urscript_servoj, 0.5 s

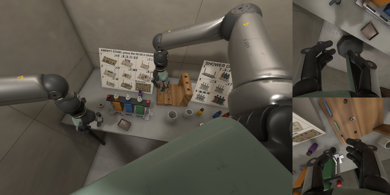R joints 103 43 -127 90 -66 10 -84, 538 -336 144, -7 -5 -100, -76 -64 9, 26, tips 0 -23 145, 23 21 147, 0 21 146, -23 21 146. L joints 105 26 -121 118 -63 1 -105, 437 118 173, 1 0 -100, -22 -98 -1, 30, tips 0 25 145, 23 -30 147, 0 -22 147, -23 -30 146. Torso joints 828. Base. Head -26 55. Camera 121 -32 743, 51 -25 -82, -43 -90 0
servoj([1.7902, 0.7462, -2.2208, 1.5721, -1.1554, 0.1778, -1.4684]) # right
rq_move(203) # right
set_thumb([0.000, -0.023, 0.145]) # right
set_index([0.023, 0.021, 0.147]) # right
set_middle([0.000, 0.021, 0.146]) # right
set_ring([-0.023, 0.021, 0.146]) # right
servoj([1.8364, 0.4619, -2.1033, 2.0573, -1.1029, 0.0147, -1.8255]) # left
rq_move(195) # left
set_thumb([0.000, 0.025, 0.145]) # left
set_index([0.023, -0.030, 0.147]) # left
set_middle([0.000, -0.022, 0.147]) # left
set_ring([-0.023, -0.030, 0.146]) # left
set_torso([0.828])
set_base([0.000, 0.000, 0.0000])
set_head([-0.4460, 0.9594])

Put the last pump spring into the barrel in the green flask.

servoj([1.6278, 0.8385, -2.1545, 1.3790, -1.1317, 0.1235, -1.7162]) # right
rq_move(202) # right
servoj([1.8328, 0.4611, -2.1055, 2.0549, -1.1010, 0.0116, -1.8272]) # left
set_middle([0.000, -0.023, 0.147]) # left
set_torso([0.829])
set_base([0.000, 0.000, 0.0002])
